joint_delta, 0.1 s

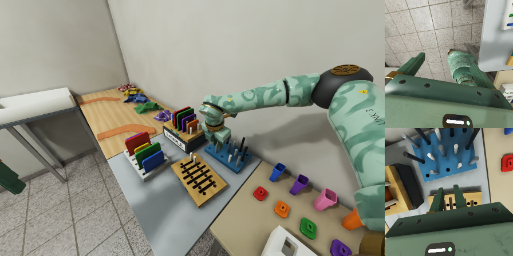R joints 124 43 -124 103 -120 94 -80, 529 -296 141, 10 -27 -96, -95 -32 -1, 24. L joints 135 60 -107 111 151 -119 90, 449 301 283, -1 0 -100, 0 -100 0, 110. Torso joints 257. Base. Head -22 35. Camera 182 -33 529, 76 -31 -58, -38 -93 0

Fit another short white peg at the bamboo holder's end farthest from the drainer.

R532571467533479496451500 B500500500 E499500
